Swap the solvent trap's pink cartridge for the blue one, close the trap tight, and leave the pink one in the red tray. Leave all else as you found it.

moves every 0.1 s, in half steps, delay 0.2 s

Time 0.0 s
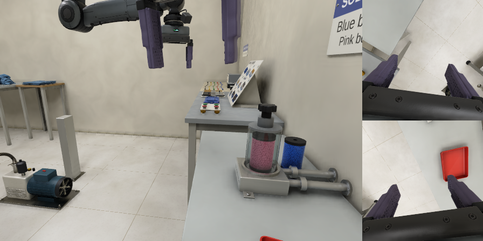C516 R506502320509600504592493461094e412457332 L495505434501600495404499471094e406461453

hold
B500503505
B500509519
B500518536
B501525551
B502529560
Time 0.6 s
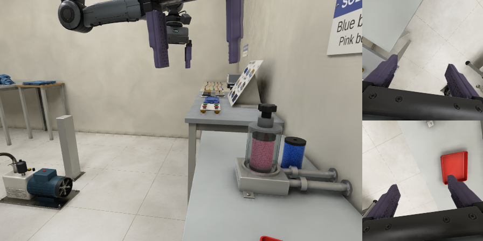C516 R510502330508600504594493466094e416457338 L493505444501600495406499466094e404461458

B502530563
B502529558
B502524548
B502516534
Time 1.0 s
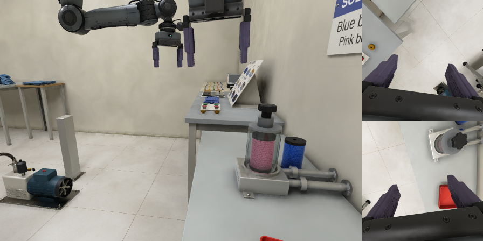C516 R522502368507600506598494484094e428457357 L485505476502600495414499449094e394461473

B501507516
B501504510
B504509521
B508517539
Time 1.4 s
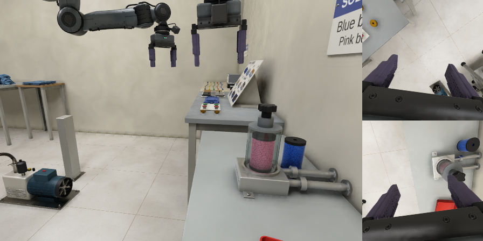C516 R525502381507600506599493491094e432457365 L480505487502600495418499443094e390461478

B511524553
B512528561
B512529563
B511527558
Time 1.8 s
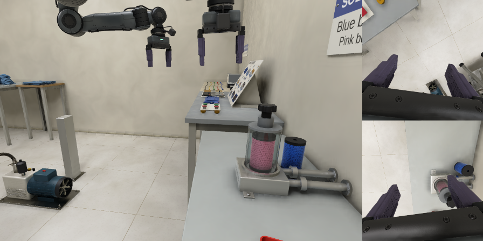C516 R531502412506600507600493506094e441457382 L471505510503600495427499432094e383461487

B509522547
B506514532
B503506514
hold
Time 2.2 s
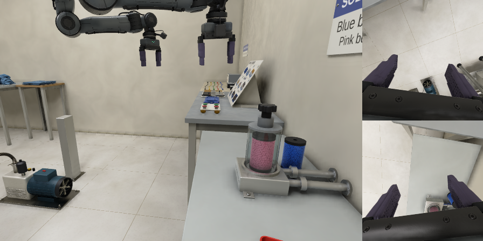C516 R532502444505600508598494520094e448457400 L459505532504600496438499422094e375461496

hold
hold
hold
hold
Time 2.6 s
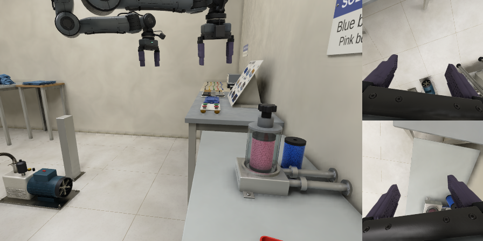C516 R532502444505600508598493520094e448457401 L458505532504600496438499421094e375461496

hold
R500502500 L500502500
R500510500e500510500 L500510500e500510500
R500524500e500526500 L500524500e500526500
R500538500e500538500 L500536500e500538500
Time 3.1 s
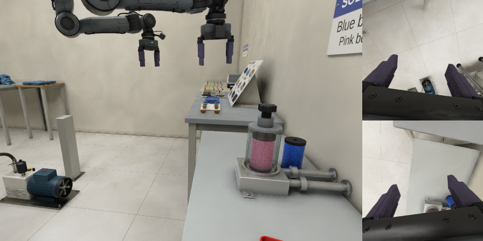C516 R532503444505600508598493520094e448458401 L459506532504600496438499421094e375461496

R500546500e500542500 L500546500e499542498
R500550500e500542500 L500552500e499542498
R500548500e498542501 L499550498e499542498
R500544500e500542500 L500544500e500542500
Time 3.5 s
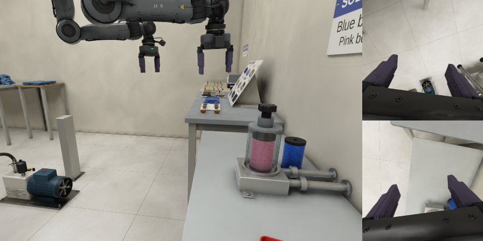C516 R532513444505600508598494520094e448466401 L459516532504600496438499421094e375470496

R500540500e500542500 L500540500e500542500
R500540500e500542500 L500538500e500542500
R500540500e500542500 L500540500e500542500
R500542500e500542500 L500542500e500542500
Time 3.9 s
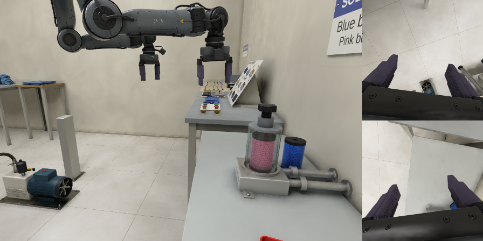C516 R532522444505600508598493520094e448476401 L459526532504600496438499421094e375479496

R500542500e500542500 L500542500e500542500
R500542500e500542500 L500542500e500542500
R500540500e500542500 L500540500e500542500
R500540500e500542500 L500540500e500542500
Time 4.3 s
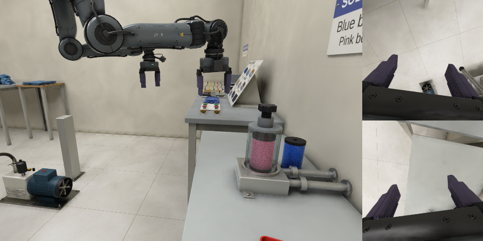C516 R532532444505600508598493520094e448485401 L458535532504600496438499421094e375489496

R500536500e502542499 L500536500e501542502
R500524500e502538499 L500524500e499538504
R500510500 L500510500
hold
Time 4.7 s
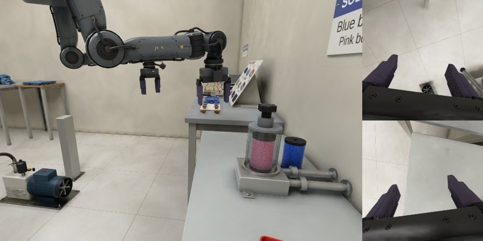C516 R532539444505600508598493520094e448494401 L458542532504600496438499421094e375498496

hold
hold
R500502500
R502500499500500500486
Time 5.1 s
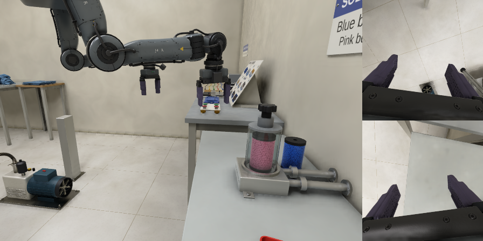C516 R532539444505600508598493520094e448494401 L458543532504600496438499421094e375498497

R515492500498498494500
R531482499496496487500
R552470499495492476500
R569458500495488470500
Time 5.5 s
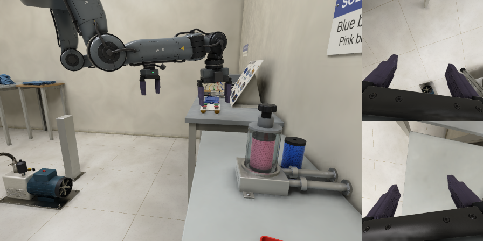C516 R535537444510599506597489522084e450494399 L458543532504600496438499421094e375498497

R574450503494486466500
R573446505494486466500
R567444507494484466500
R564442510496482466500
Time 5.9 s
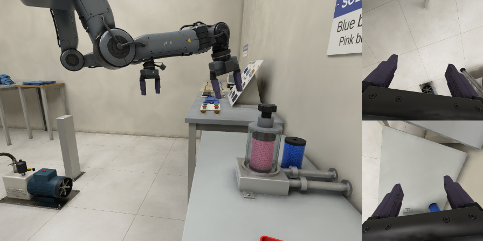C516 R551527445533594504589468532080e459492393 L459543532504600496438499421094e375498497

R558442512496480466500
R554442513495480468500
R548446515495478470500
R542446514495476470500
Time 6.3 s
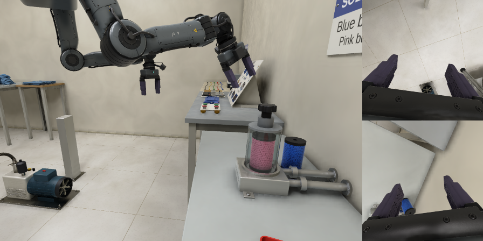C516 R564514447555584507573449546080e467489386 L458543532504600496438499421094e375498497

R533452513494474473500e520488469
R526458511492470475500e514490471
R520466504492468480500
R511476497491468484500
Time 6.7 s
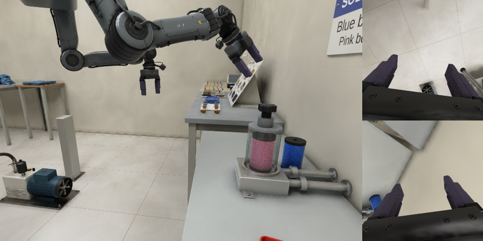C516 R572503450569571516550438561080e471486380 L458543532504600496438499421094e375498497

R501492481486468490500
R491506465484466496500
R484520442483470505500
R476532420479474513500e469516507
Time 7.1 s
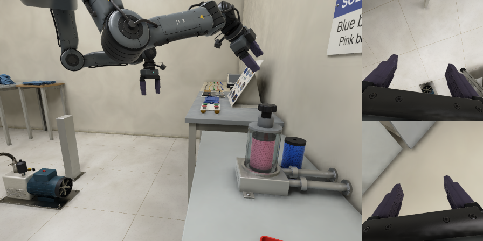C516 R572501446569568526527442577080e467488377 L458543532504600496438499421094e375498497

R470538402478482517500e474514518
R468536395479490521500e479514536
R466534393482496522500e489508553
R465528392484500524500e497502578
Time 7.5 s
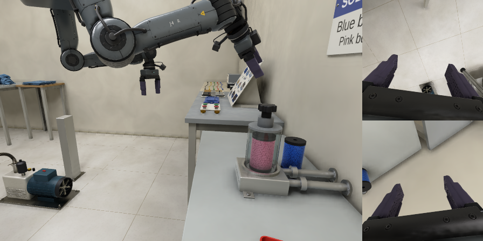C516 R566508426557579524521457588080e461491381 L458543532504600496438499421094e375498496

R462524390482504524500e497494607
R458522396482506524500e497490606
R452520397485510526500e499488578
R449514394487512525500e505486544 L500500500
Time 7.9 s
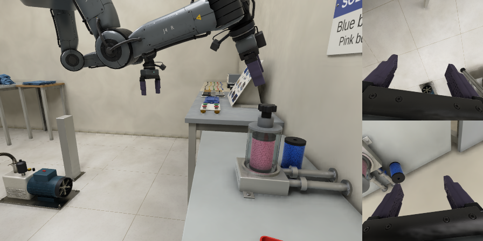C516 R558513402543589514528472592080e459491401 L458543532504600496438499421094e375498497

R449506394487514525500e509488524
R449502402486514523500e507496504
R458500423489514520500e498504488
R468498443492512515500
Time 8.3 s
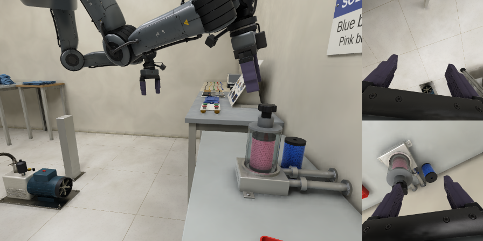C516 R547516380527596502540487591080e460489407 L459543532504600496438499421094e375498497

R482498468
hold
R498500501
hold
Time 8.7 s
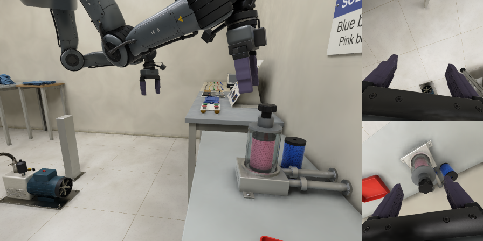C516 R542516372521598497545493589080e460490405 L458543532504600496438499421094e375498497

R500500500501502502476
R504500499501506502500
R506502498502512501500
R506506498505520503500
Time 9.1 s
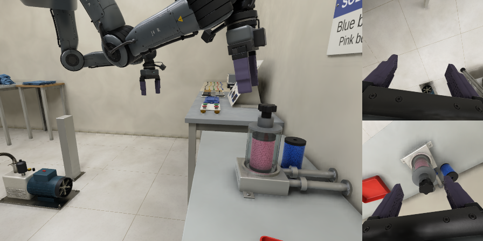C516 R542516372520598497547493588080e460490405 L458543532504600496438499421094e375498497

R508508498506528505500
R511506497506534505500
R513506496507536504500
R511506497507534504500
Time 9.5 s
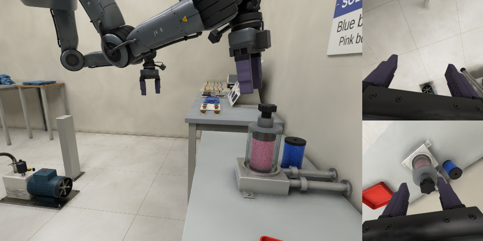C516 R544517371517599497564492577056e461490401 L458543532504600496438499421094e375498497

R511506495506534505500
R511506497506534505500
R511508497506534505500
R511508497504536505500
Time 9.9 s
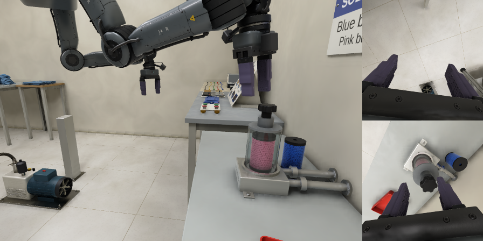C516 R547518370512599498582491557056e463490397 L458543532504600496438499421094e375498497

R511506495504536505500e514496485
R511506495504534505500
R511506497504534505500
R511508497504534505500
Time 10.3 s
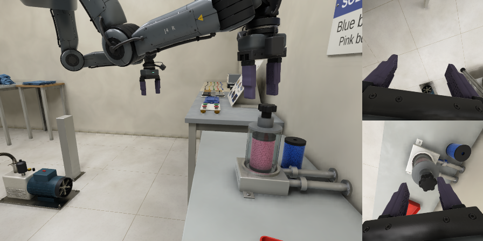C516 R549520369508600499594493532056e465489393 L459543532504600496438499421094e375498497

R511510497504536505500
R510510497502536506500
R506512498502534506500
R504514499501532504500
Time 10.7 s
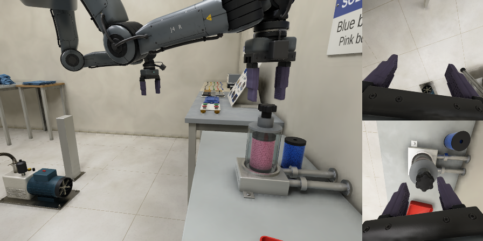C516 R552522369503600499600497506056e467488389 L459543532504600496438499421094e375498497

R502516499501530504500
R500524500501520504500
R500532500501508502460
R499526498500500500460
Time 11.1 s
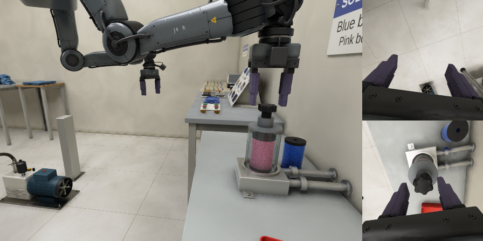C516 R552526368499600500599501484056e468488387 L459543532504600496438499421094e375498497

R500512500499498498460
hold
R501500502500500500460
R498500501500500500490
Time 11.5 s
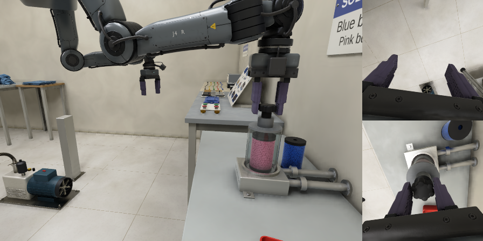C516 R552530368500600500599500484037e467489386 L459543532504600496438499421094e375498497

R498500501500500500490
R498500501501500502490
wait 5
R498500501500454500500
R498500501500408500500
R498500501501392502500e523488514
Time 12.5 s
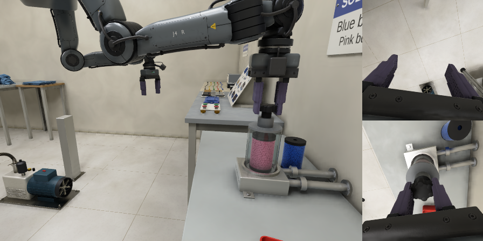C516 R552530368500600500600500498037e467489386 L459543532504600496438499421094e375498497

R498500501501390502500
R498500501501390502500
R498500501501390502500
R498500501501390502500
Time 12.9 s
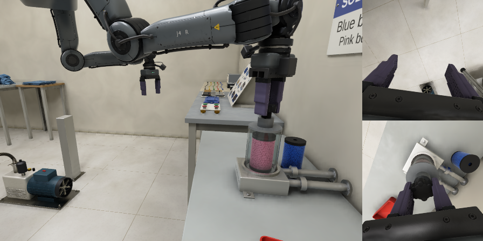C516 R552530368500600500569500572037e471486388 L459543532504600496438499421094e375498497

R498500501501396502500
R498500501501432502500
R498500501501474502500
hold
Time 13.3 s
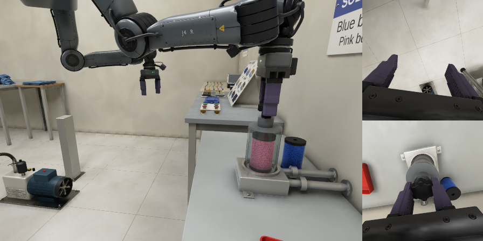C516 R552530368500600500506500600037e475484390 L459543532504600496438499421094e375498497

hold
hold
R498502501e492500494 L500496500
Re490494488 L500488500e500486500
Re493484483 L498480501e499478498
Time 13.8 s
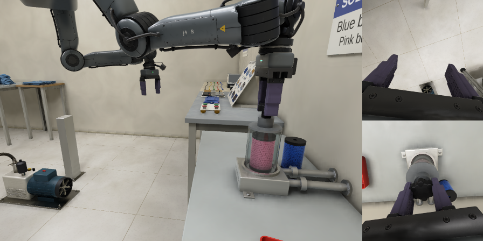C516 R552530368500600500504500600037e474484389 L459543532504600496438499421094e375498497

Re494478479 L498474501e499472498
Re492472473 L500470500e500468500
Re493468469 L500466500e500464500
Re493464469 L500462500e500462500
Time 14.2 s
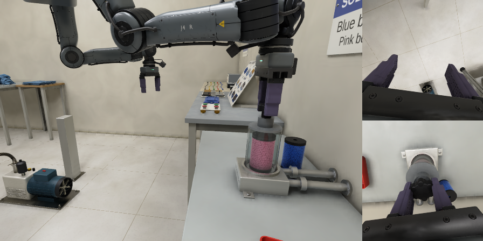C516 R552530368500600500504500600037e472479385 L458538532504600496438499421094e375492496

Re493464469 L500462500e500462500
Re493464471 L500464500e500464500
Re496466474 L500468500e500466500
Re497470478 L500472500e500472500
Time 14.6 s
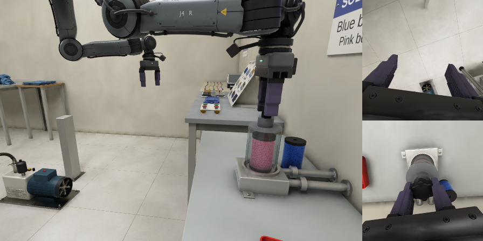C516 R552530368500600500504500600037e471472378 L458529532504600496438499421094e375484497

R498500501e497476484 L500478500e500478500
Re500486492 L500484500e500486500
hold
hold
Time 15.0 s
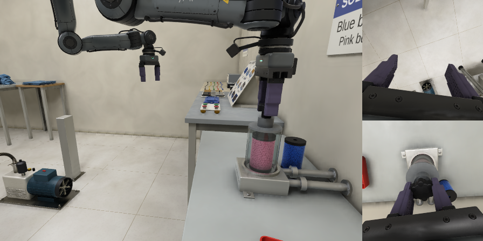C516 R552530368500600500504500600037e470467374 L459524532504600496438499421094e375479496

hold
hold
R498500501500454500500
R498500501500410500500
R498500501500394500500e518482476
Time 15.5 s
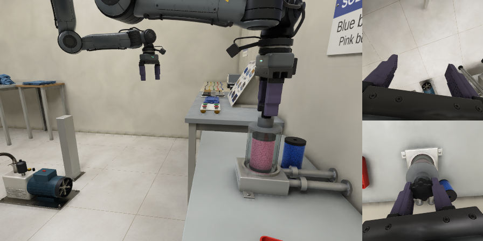C516 R552530368500600500500500600037e471466374 L459523532504600496438499421094e375479496

R498500501500390500500e512488484
R498500501500390500500e505496494
R498500501500390500500e501500502
R498500501500392500500e499502504
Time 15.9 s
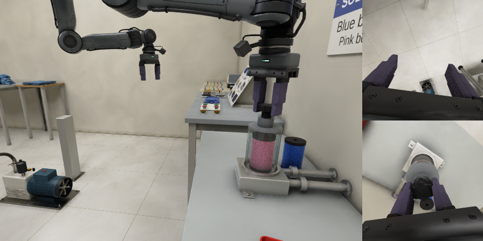C516 R552529368500600500428500569037e473463370 L459523532504600496438499421094e375479496

R498500501500392500500e499500502
R498500501500390500500e500498500 L498500501
R498500501500390500500e500500500
R498500501500392500500e499502504
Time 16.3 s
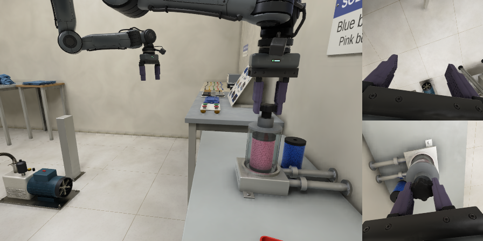C516 R552529368500600500400500494037e473463370 L459523532504600496438499421094e375479496

R498500501500392500500e499502504
R498500501500390500500e502498499
R498500501500390500500e502498499
R498500501500392500500e499500502
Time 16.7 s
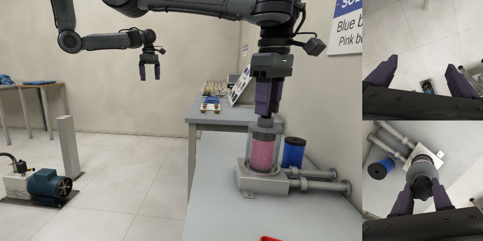C516 R552529368500600500436500423037e473463370 L459523532504600496438499421094e375479496

R498500501500400500500e497502505
R498500501500436500500
hold
hold
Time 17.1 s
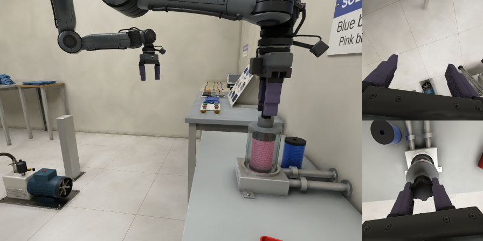C516 R552529368500600500507500400037e473463370 L459523532504600496438499421094e375479496

R498500501500500500512
R498500501500502500500e498504507
Re498504507
hold
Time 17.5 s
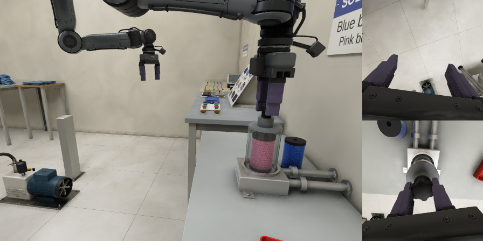C516 R552529368500600500511500401037e473464370 L459523532504600496438499421094e375479496

hold
R502500499500508500500
R502500499500544500500
R500500500500584500500
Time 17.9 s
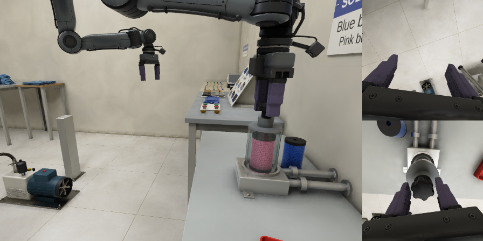C516 R552529368500600500510500400049e473464371 L458523532504600496438499421094e375479496

R498500501500604500500
R498500501500606500500
R500500500498604501500
R500500500498606501500
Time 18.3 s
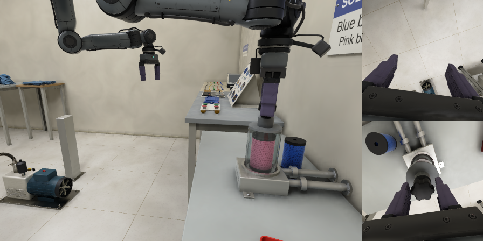C516 R552529368500600500449500414049e469467376 L458523532504600496438499421094e375479497

R500500500498606501500
R498500501500604500500
R500500500499604498500
R500500500498604499500
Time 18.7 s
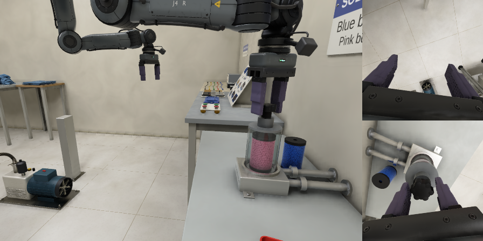C516 R552529368499600500403499477049e465470379 L458523532504600496438499421094e375479497

R500500500498604501500
R500500500500606500500
R500500500500606500500
R500500500498604501500
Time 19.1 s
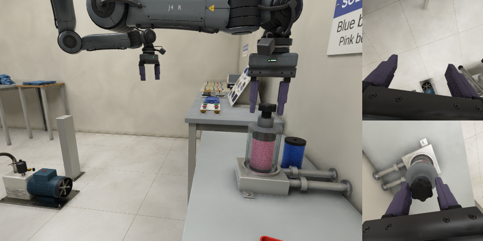C516 R552529368500600500416500554049e463471381 L458523532504600496438499421094e375479496

R500500500498604501500
R500500500500604500500
R500500500500606500500
R500500500500606500500
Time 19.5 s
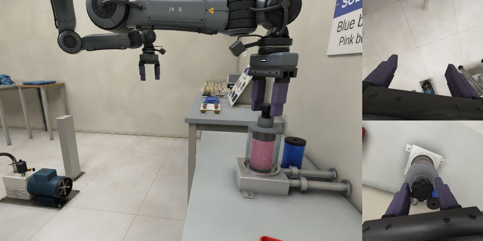C516 R552529368500600500480500598049e463471382 L458523532504600496438499421094e375479496

R500500500498604501500
R500500500498604501500e519490507
R502500499500606500500
R502500499500606500500
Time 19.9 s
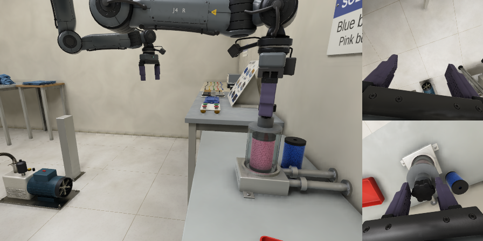C516 R552530368499600500557500582049e465470383 L458523532504600496438499421094e375479496

R499500498498604501500
R499498498498604501500
R500498500500606500500
R500500500500598500471
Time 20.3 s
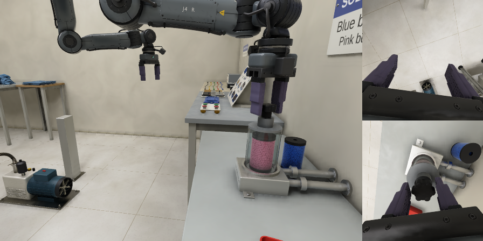C516 R552530368500600500599500516049e470467385 L458523532504600496438499421094e375479496

R500500500498560501500
R501500502498522501500
hold
hold
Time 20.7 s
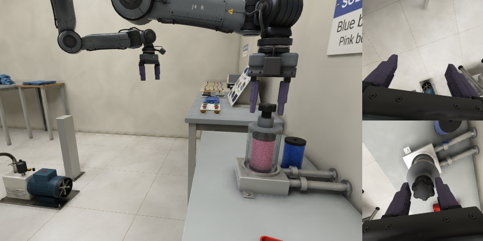C516 R552529368500600500592500460040e475465388 L458523532504600496438499421094e375479496

hold
R496502501501490502500
R496502501501454502500
R496502501502414501500
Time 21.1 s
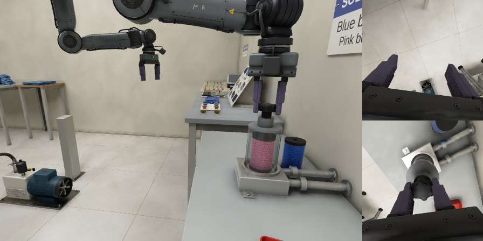C516 R552529368500600499591500459037e474465388 L459523532504600496438499421094e375479496

R496502501501394502500
R496502501501390502500
R496502501501390502500
R496500501501392502500
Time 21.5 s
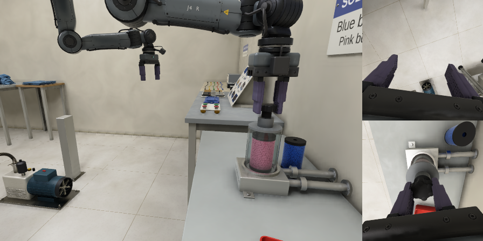C516 R552529368500600500598500520037e469468385 L459523532504600496438499421094e375479496

R494500502501392502500
R494500502501390502500
R494500502501390502500
R494500502501390502500
